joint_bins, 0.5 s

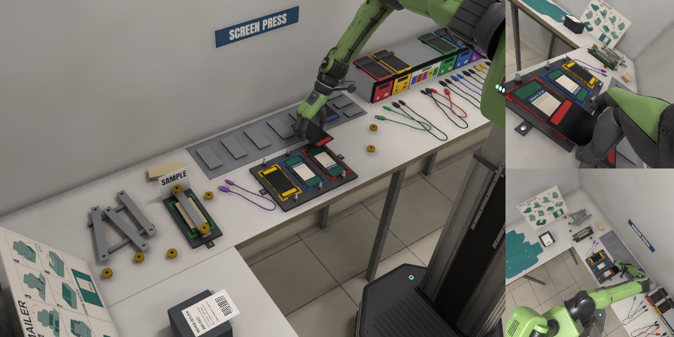R joints -59 71 80 13 69, 200 -538 61, -8 2 -100, 99 7 -8, 65, tips 15 7 124, 24 87 126, 6 87 125, -10 40 63. Torso joints 850. Base. Camera 1011 445 1128, -36 -61 -70, -86 52 -1

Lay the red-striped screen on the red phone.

125 120 199 50 127 163 128 128 128 128 128 128 128 128 128 128 128 128 128 128 128 128
